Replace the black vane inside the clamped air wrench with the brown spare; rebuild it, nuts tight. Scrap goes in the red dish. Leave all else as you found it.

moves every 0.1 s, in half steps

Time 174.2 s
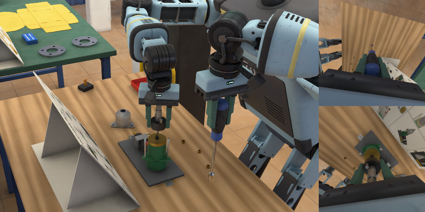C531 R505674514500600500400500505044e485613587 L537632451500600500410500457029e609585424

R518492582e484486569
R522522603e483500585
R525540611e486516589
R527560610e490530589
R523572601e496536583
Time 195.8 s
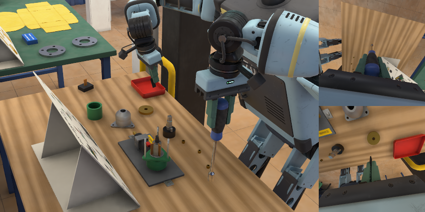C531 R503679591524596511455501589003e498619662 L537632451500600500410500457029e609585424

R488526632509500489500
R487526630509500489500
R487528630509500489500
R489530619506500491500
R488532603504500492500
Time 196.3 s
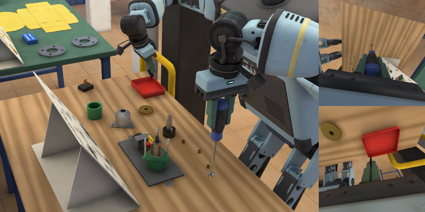C531 R499687628534592516455501589003e520622682 L537632451500600500410500457029e609585424

R491532572504500495500
R495530539503500498500
R497518514
hold
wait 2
R498500501
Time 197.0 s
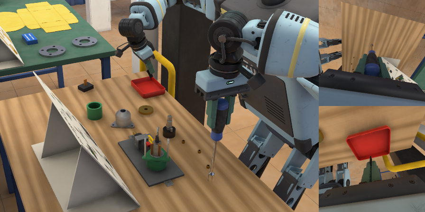C531 R499692636536592518455500589003e525622685 L537632451500600500410500457029e609585424

hold
R500500500
hold
R500502500
R498516504
R493532507
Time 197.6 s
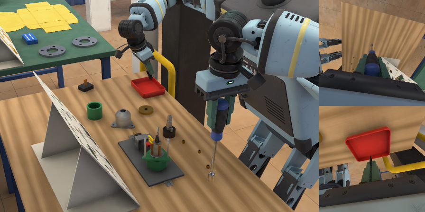C531 R498694636536592518455500589003e525622685 L537632451500600500410500457029e609585424

R493544507
R496550505
R498540504
R498526501500500500517
R500512500
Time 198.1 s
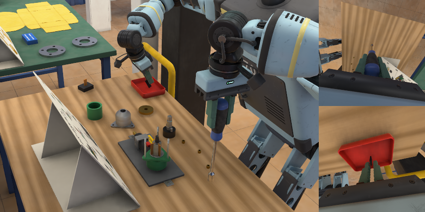C531 R497704637537591518455500589018e522624683 L537632451500600500410500457029e609585424

R500504500
hold
hold
hold
hold
R500480500
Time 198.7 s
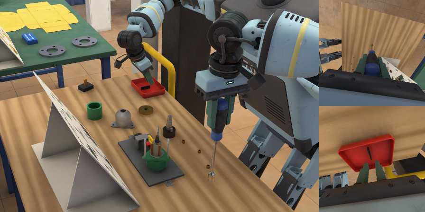C531 R497705637536591518455500589020e522624683 L537632451500600500410500457029e609585424

R497460499
R483450500499498503500
R463452499496496505500
R425460500491490508500
R389470501486484515504
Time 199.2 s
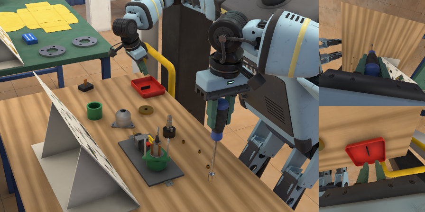C531 R488693637532593516452501587020e522622683 L537632451500600500410500457029e609585424

R368480498484480518500
R359488499481476522500
R356494499483474524500e453490467
R357498501484476526500
R364502499487478523500
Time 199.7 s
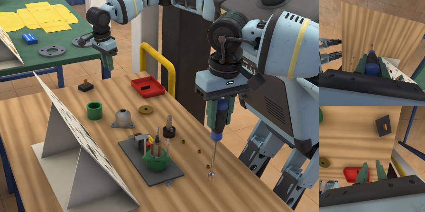C531 R451690637511599505434503575024e510621675 L537632451500600500410500457029e609585424

R385514501491482518500
R421524501495488513500
R458530502497494509500
R484520501
R496508501
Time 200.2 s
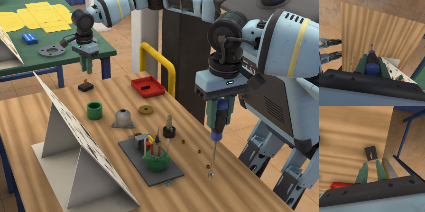C531 R433695637500600500427500568024e502623667 L537632451500600500410500457029e609585424

hold
hold
hold
R500514500
R500528500
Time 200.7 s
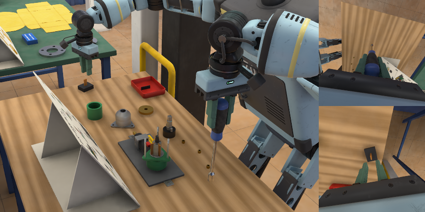C531 R433697637500600500427500568024e502623667 L537632451500600500410500457029e609585424

R502538499
R499542498
R500538500
R500526500
R500512500
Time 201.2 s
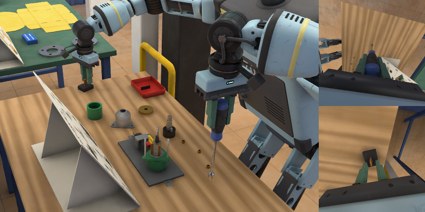C531 R432706637500600500427500568024e501626665 L537632451500600500410500457029e609585424

hold
hold
R500500500500502500477
hold
hold
hold
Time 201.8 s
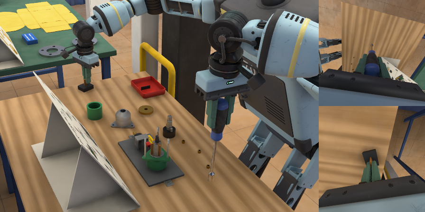C531 R432706637500600500428500569003e501626665 L537632451500600500410500457029e609585424

hold
hold
R500482500
R503464498
R512456482
R525456461500502500500
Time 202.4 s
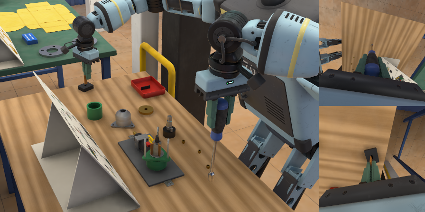C531 R434700635500600500428500569003e502625666 L537632451500600500410500457029e609585424

R541458433502504499500e505480507
R556462411500506500500
R563464397500506500500
R566468394499508498500
R568470393499508498500
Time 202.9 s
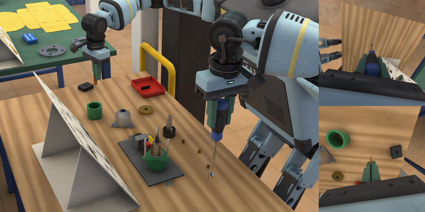C531 R448689612499600500432499573003e502621666 L537632451500600500410500457029e609585424

R568472393499508498500e476488468
R566472392499508498500e469484458
R566474392500510500500e464486447
R568478393500510500500e462490441
R566472392497510499500e462486434
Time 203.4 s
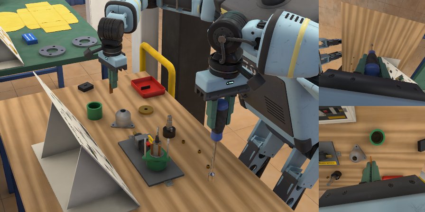C531 R466682583499600501438499578003e493618655 L537632451500600500410500457029e609585424

R569476392499510498500
R569476392500510500500
R568476391500510500500
R568480391499510498500e472484395
R568480391499510498500e479480388
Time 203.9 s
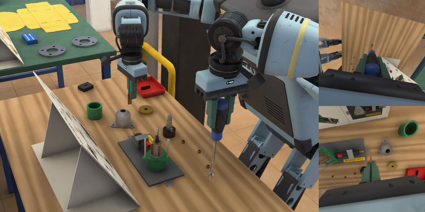C531 R485676553500600501446499584003e484614630 L537632451500600500410500457029e609585424

R566480392498508501500e488480390
R569482392497508499500
R569484392499508498500
R567490396500506500500
R559496406498506501500e519492397
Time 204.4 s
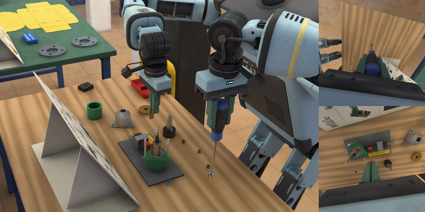C531 R504671524500600501452499588003e483611598 L537632451500600500410500457029e609585424

R545512431
R527528458
R510540483
R502538496
R500524500500500500500
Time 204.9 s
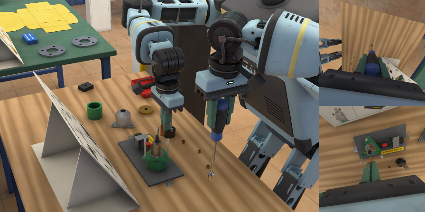C531 R510678513500600500454500589003e486615586 L537632451500600500410500457029e609585424

R500508500
hold
hold
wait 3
R499508503
R498514504
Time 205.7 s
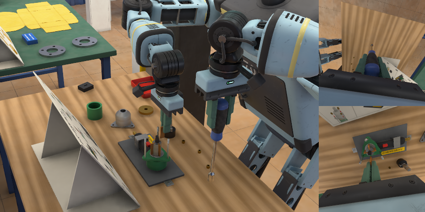C531 R510679513500600500454500589003e485615586 L537632451500600500410500457029e609585424

R497516502499502498500
R500512500
R502506499500500500500
hold
R502504496
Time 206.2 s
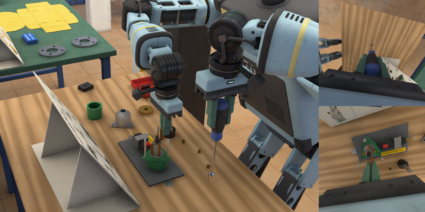C531 R510682514500600500454500589003e485617587 L537632451500600500410500457029e609585424

hold
R502506496
hold
R502506499
R499502503
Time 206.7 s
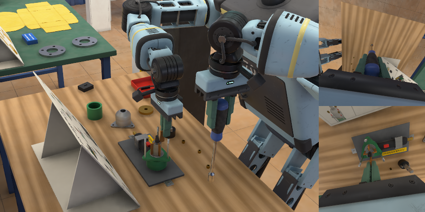C531 R510683513500600500454500589003e485617586 L537632451500600500410500457029e609585424

hold
hold
hold
R500514500
R500530500
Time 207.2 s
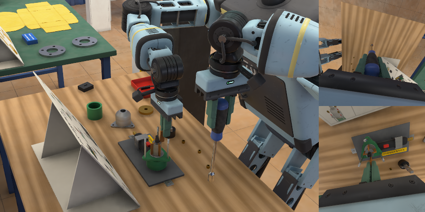C531 R510684513500600500454500589003e485618586 L537632451500600500410500457029e609585424

R500538500
R497536499
R497526499e501508497
R497516499
R497508499
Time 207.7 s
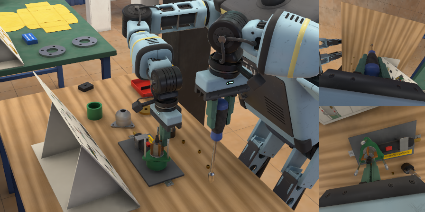C531 R510692513500600500454500589003e486622586 L537632451500600500410500457029e609585424

hold
hold
R500502500500500500514
hold
hold
